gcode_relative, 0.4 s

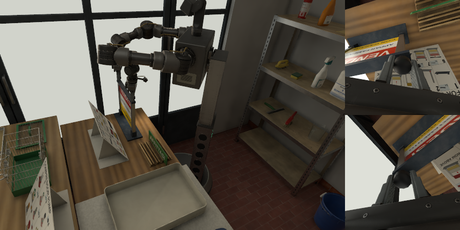R 600 -10 355, 0 0 -100, -31 95 0, 32. L 384 209 352, 0 0 -100, -30 95 0, 32. Base. Camera -186 1386 1165, 19 -79 -59, -95 -29 7

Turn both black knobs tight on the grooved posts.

T1 G91 G1 X-0.4 Y0.4 Z0.0 A0.1 B-0.1 C-0.1 S43.4
T2 G91 G1 X-0.5 Y0.4 Z-0.1 A-0.1 B-0.1 C0.1 S44.2
